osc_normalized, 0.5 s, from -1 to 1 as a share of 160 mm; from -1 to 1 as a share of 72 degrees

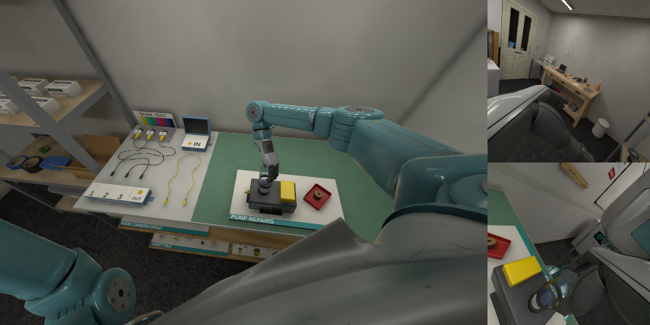R 404 -290 1033, 0 0 -100, -98 20 0, 48, tips 15 14 124, 22 77 125, 4 78 125. L 408 409 1358, 79 38 -48, 43 -90 0, 96, tips 15 12 123, 21 -106 124, 4 -106 125. Base. Head -26 51. Camera 87 -33 1573, 57 -28 -78, -44 -90 0

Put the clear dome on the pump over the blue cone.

[0.002, -0.002, -0.316, 0.000, 0.000, 0.000, 0.31, 0.000, 0.000, 0.000, 0.000, 0.000, 0.000, 0.000, 0.000, 0.000, 0.000, 0.000, 0.000, 0.000, 0.000, 0.000, -1.00, 0.000, 0.000, 0.000, 0.000, 0.000, 0.000, 0.000, 0.000, 0.000, 0.000, 0.000, 0.000, 0.000, 0.000]
